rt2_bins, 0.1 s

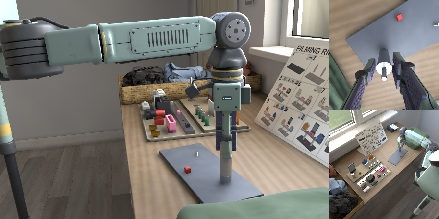R 703 -345 98, 0 0 -100, 36 93 0, 33. Base. Camera 464 -927 376, 17 94 -29, 98 -19 -5

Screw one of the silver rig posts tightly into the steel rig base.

0 128 128 128 128 128 99 224 128 128 128
